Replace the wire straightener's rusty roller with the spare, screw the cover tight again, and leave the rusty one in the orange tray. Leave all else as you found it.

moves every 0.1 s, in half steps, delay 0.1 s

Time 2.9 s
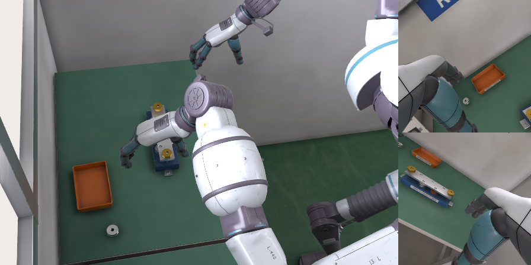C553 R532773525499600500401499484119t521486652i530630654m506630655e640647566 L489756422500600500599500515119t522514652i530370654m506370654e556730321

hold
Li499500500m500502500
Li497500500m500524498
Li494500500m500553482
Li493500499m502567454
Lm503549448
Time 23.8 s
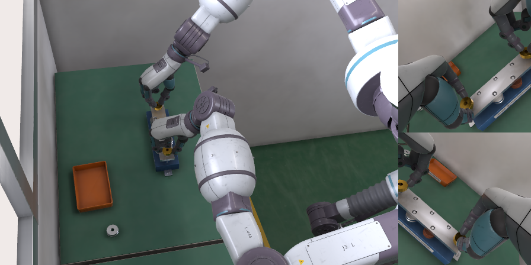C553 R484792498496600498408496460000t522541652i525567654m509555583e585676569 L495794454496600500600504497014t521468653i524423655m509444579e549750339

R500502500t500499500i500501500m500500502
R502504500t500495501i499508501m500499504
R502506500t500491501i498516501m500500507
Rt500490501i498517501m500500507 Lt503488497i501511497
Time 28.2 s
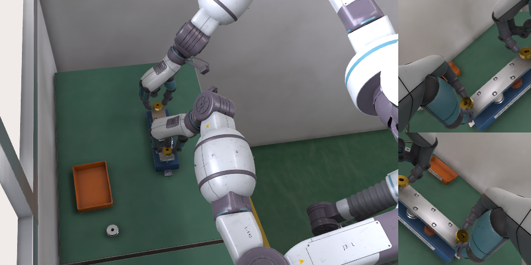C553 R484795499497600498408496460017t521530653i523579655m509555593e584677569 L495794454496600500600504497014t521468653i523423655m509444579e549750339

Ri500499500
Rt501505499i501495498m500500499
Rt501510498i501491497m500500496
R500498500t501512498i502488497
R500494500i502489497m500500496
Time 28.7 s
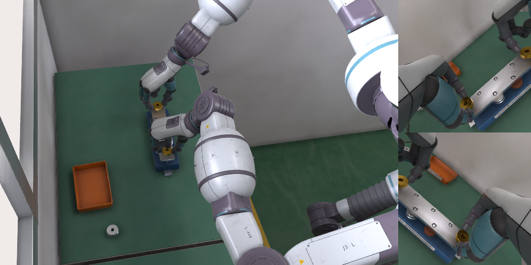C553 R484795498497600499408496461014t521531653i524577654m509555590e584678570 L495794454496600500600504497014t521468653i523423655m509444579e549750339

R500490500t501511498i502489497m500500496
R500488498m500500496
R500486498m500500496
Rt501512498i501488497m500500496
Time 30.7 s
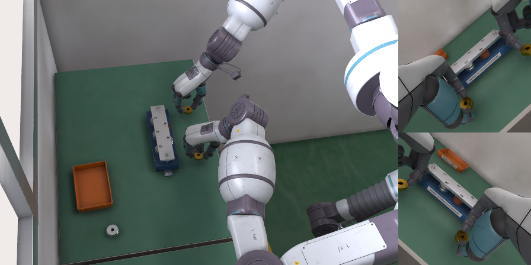C553 R508805503497600499408497461013t522532653i523576655m509556578e604694587 L519807458497600500600503497014t521468653i523423655m509444579e550758341

R502522498 L502522498e504512499
R498514498t500506499i501494498 L500516498t500494499i501506499e502508498
Rt499500500i500499500 Lt501500500i500501500
R500502500500498500500t500499500i500501500 Lt500501500i500499500
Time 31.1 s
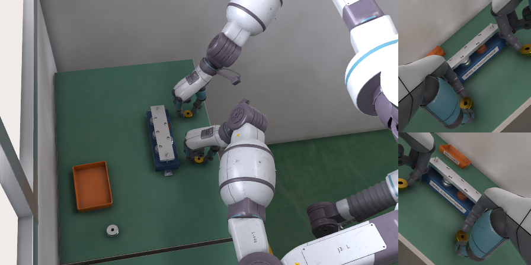C553 R509810503497600499408497461014t521532653i523577655m509556578e602700589 L519811458497600500600503497015t521468653i523422655m509444579e551761341

hold
Rt500499500i500501500 Lt500501500i500499500
Lt500501500
Rt500495500i499505500m500500501 Lt500505500i499495500m500500501
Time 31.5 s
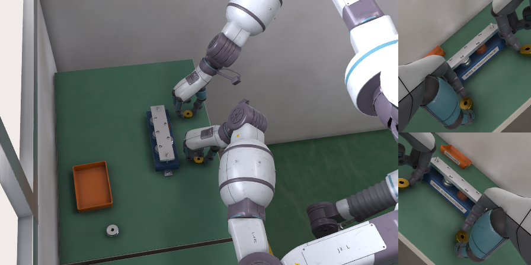C553 R509810503497600499408496460017t521530653i523579655m509556578e602699589 L519811458497600500600503497017t521469653i523420655m509444579e551761341

Rt500493500i498511499m500500502 Lt500509500i498489499m500499504
Rt500490500i498513499m500498509 Lt500514500i498487499m500501508
Rt500490500i499512499m500500507 Lt501515499i499489499m500500507
Rt500494500m500500507 Lt500512499m500500507
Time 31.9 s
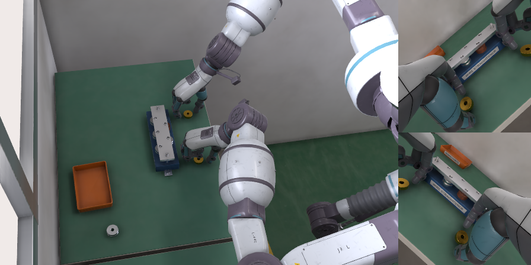C553 R509810503497600499408496460030t521522653i522590655m509554584e602699589 L519811458497600500600503497032t521479653i522409655m509445585e551761341

Rt500498500m499500507 Lt500504500m500501506
Rt500502500 Lt500496500m500501505
R500490500 L500492500t500493501
R500476500t500502500m500500502 L500478500t500493500
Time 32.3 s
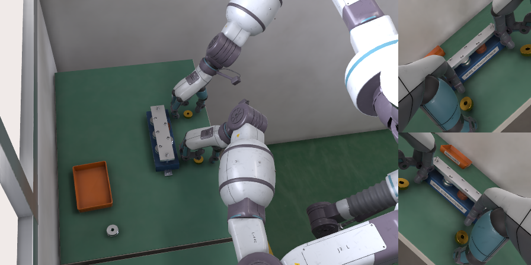C553 R509809503497600499408497460035t521520653i522595654m508554592e602699588 L519811458497600500600503497038t521483653i521405654m509445592e551761341

R500454500 L500454500m500500501
R500436500 L500432500t500498500e491464504
R482426497500504500500 L482422497500498500500e489452502
R453430491500506498500 L457424492500494500500e489452502
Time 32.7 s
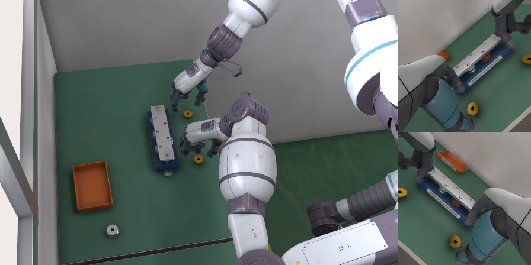C553 R508799503496600499408496460034t521520653i522595654m508554593e604691587 L519800458496600500600504497034t521479653i522405654m509445593e550757341

R421454485501508496500 L425448486500490498500e494466501
R398480481500512498500 L402476482501490496500e495478503
R406508481500512498500 L404506480500490498500
R431524487500508500500 L427522487500492500500
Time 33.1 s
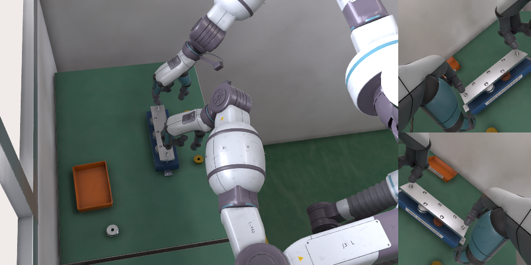C553 R490792500499600499405499468034t521520653i522595654m508554593e590678573 L501792454498600500600502504034t521479653i522405654m509445593e548749342

R461532493500504502500 L461532493
R486536499i500501500 L488536498
R500534502t500504500i500497500 L500536500t500497500i500503500
R502528502t500505500i500496500 L502530500t500496500i500504500e502510498
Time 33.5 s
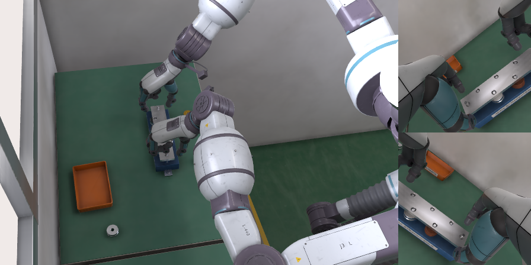C553 R485798499499600499405498469034t521520653i522596654m508554593e583681570 L496798454498600500600502506034t521479653i522405654m509445593e548752342

R500518502 L500520500t500496500
Rt500504500i500496500 L500508500500498500500t500496500i500504500
Rt500504500i500496500 Lt500496500
Rt500499500i500496500 L500498502500500500500t500496500i500504500
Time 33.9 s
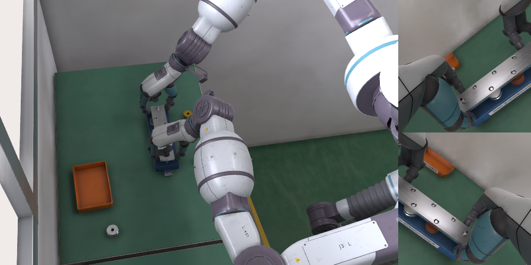C553 R485801499498600499405498469027t521525653i522591654m508554593e583684572 L495802454498600499600502507027t521474653i522409654m509445593e549754342

Ri500496501 Lt500496500
Rt500502500i500499500 L500500500t500499500i500500501
Rt501510499i501494499m500500498 Lt501493499i501506499m500500498
Rt501516497i502488497m500499496 Lt501487497i502513497m500501496
Rt501518496i502484496 Lt501483496i502517496
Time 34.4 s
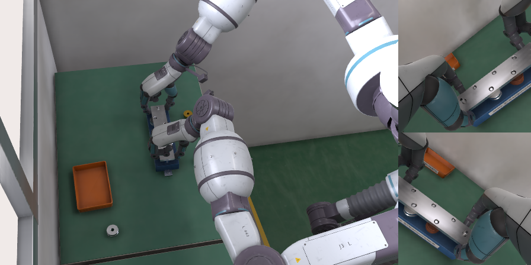C553 R485801499498600499405498469024t521526653i522588655m508554593e583685572 L496801454498600499600502507024t522472653i522410655m509445593e549754342

Rm500500496 Lm500500496
R500500498t501518496i502483496m500500496 Lt501483496i503517496m500500496
Rm500500496 Lm500500496
R500498500m500500496 L500496500m500500496
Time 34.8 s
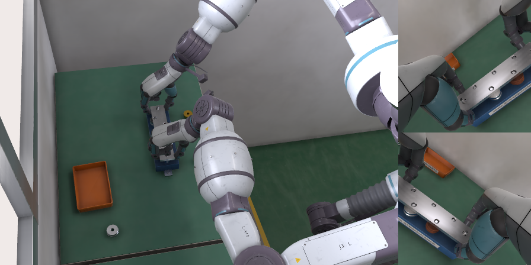C553 R485801499498600499405498469022t521528653i522587654m508554587e583685572 L496802454498600499600502507022t522471653i522412654m509446587e549754342

R500488500m500500496 L500488500i502517497m500500496
R500478500 L500478502
R500472500m500500496 L500472500m500500496
R504470499e508470489 L504470501
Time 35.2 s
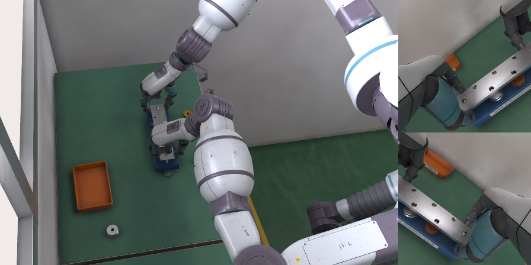C553 R485799499498600499405498469022t522528653i522587654m509554583e583683572 L495799454498600499600502507022t522471653i522412655m509446582e549753342

R514466501e519470495 L514468503
R530464505m500502498 L531466508m500498498
R559478513 L557476513e498492502
R580492517 L576490516500502500500e499498504
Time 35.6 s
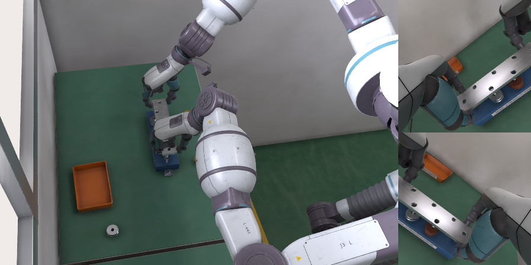C553 R487792499498600499405498469022t521528653i522587654m509554579e588678572 L498793454498600500600502507022t522471653i522412655m509445579e548750342

R588504518500502498500 L586502518e499506506
R582510517 L582512517e498512512
R563528512 L561530513e500522512
R540546505 L539548507e503528507
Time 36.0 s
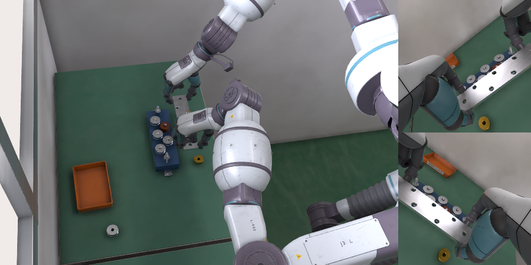C553 R504792503498600499404498471023t522528653i522587654m508556578e603684583 L515792458497600500600503506022t522471653i522412655m509444578e548751343

R518560501 L518560503e506532501
R504560499 L504560501e506530499
R500548500 L500550500e506526499
R502536500 L502538500e504520499
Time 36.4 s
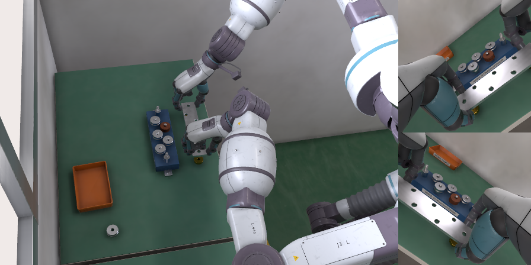C553 R510803504499600499404498470023t521528653i522587654m508556578e604694587 L520803458498600500600502506022t522471653i522412655m509444578e549757344

R502524500 L502524500
R500518498t501512498i502488498 L502518500t501488498i502512498
R498510498t500504500i500496500 L500510500t500497499i500504499
R500504500500498502500t500499500i500501500 Lt500501500i500499500
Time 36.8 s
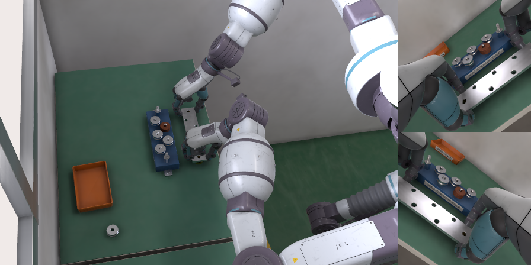C553 R510809504499600499404499471023t521528653i522587654m508556578e602699588 L520810458498600500600502506023t522471653i522411655m509444578e550761344

hold
Ri500501500 Li500499500
Rt500499500 Lt500501500i500499500
Rt500497500i500503500 L498500500t500503500i500497500
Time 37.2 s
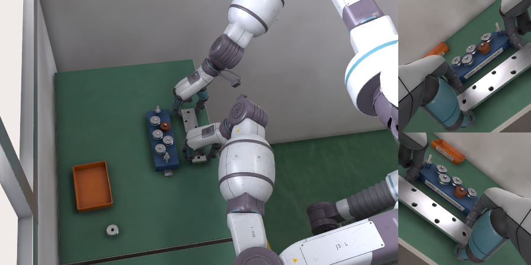C553 R510810504498600499405498470026t521527653i522590655m508556578e602700589 L520810458498600500600502506026t522473653i522409655m509444578e550761344

Rt500493500i499506500m500499505 Lt500507500i499494500m500501505
Rm500500507 Li500496500m500501507
Rt500497500i499503500m500500507 Lt500504500i500498500m500500507
Rm500500508 Lm500500508
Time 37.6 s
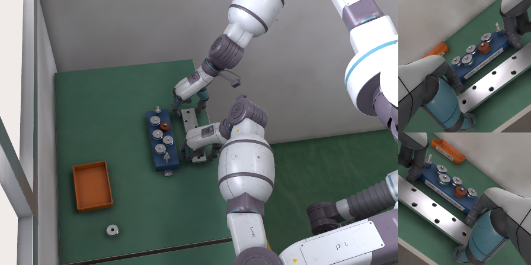C553 R510810504498600499405498470034t521521653i521595655m508555584e602700589 L520810458498600500600502506034t521479653i521405655m509445584e550761344

R500490500m500500506 L500490500m500500507
R500474500m500499506 L500474500m500501506
R500452500m500500502 L502450500
R500436502m500500502 L502430500e491460502
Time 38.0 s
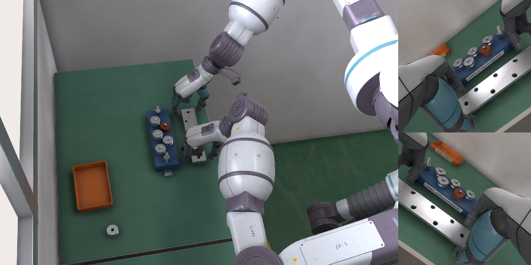C553 R510805504498600499405498470034t521521653i521596655m509554592e604697588 L520805458498600500600502506034t521479653i522405655m509446592e549759344

R494436523m500500501 L485422514500498500500t500496500i500504500e485450517
R487452559 L464428532500494500500t500495500i500505500
R482474588500500500500 L443452555500492500500i500505500
R478490600500500502500e530440481 L426478570500490502500t500496500i501504500
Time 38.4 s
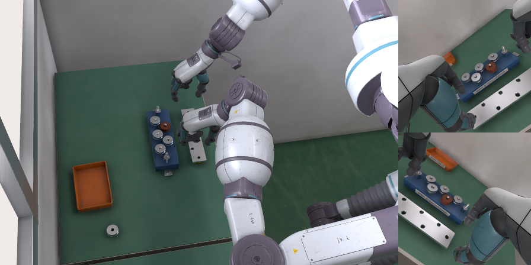C553 R508794511498600499405497470034t521521653i521596655m509554593e609687586 L515792462498600500600502508029t521476653i522408655m509446592e547752348

R480500586e514448478 L419498575500488502500t500500501i500502500
R484500562 L419502575500488502500t500495499i501506499m500500499
R491500535500500500500 L434506561499490504500t500499500i500502500m500500501e490478577
L454512542e493464551
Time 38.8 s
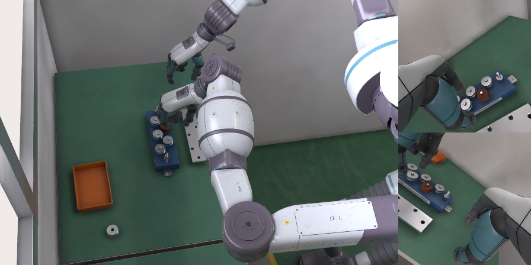C553 R504794527497600499405496469034t521521653i521596655m509554593e613676582 L499790478498600499599502516023t522473653i522413654m509446592e543749366

L474512522501496504500t500495499i500505499m500500499e496468524
Lt500499500i499500500m499500500e497482504
Lt500497500i500503500m500500499
Lt500502501i500497501m500500501
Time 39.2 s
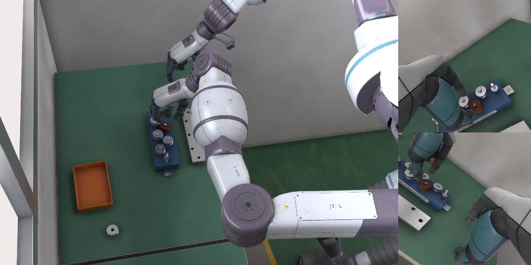C553 R505794528497600499405496469034t521521653i521596655m509554593e613675582 L495792482497600499598503519019t522470653i523415654m508446592e542743373

L500500500i500498500
hold
hold
L500502502
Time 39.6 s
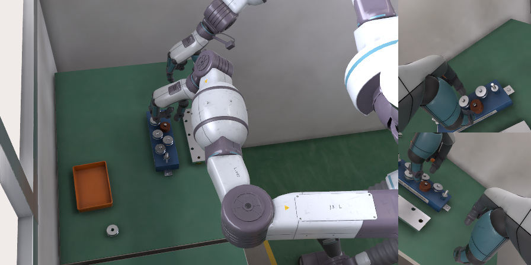C553 R504794528497600499405496469034t521521653i521596655m509554593e613674582 L495792482496600499598504519022t522471653i523413655m509446593e542743373

hold
hold
hold
L498512502
L495526505
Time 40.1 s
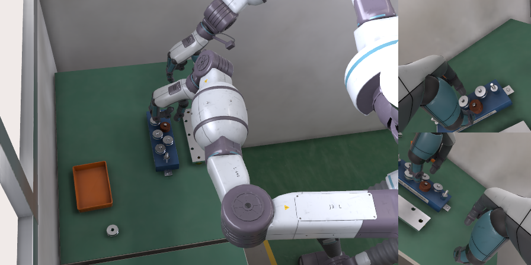C553 R504794528497600499405496469034t521521653i521596655m509554593e613674582 L495793482496600499598504519022t522472653i523413655m509446593e542743373

L493536507
L493536507500502500500
L495532503
L498522502500500500500t500497500i500501500
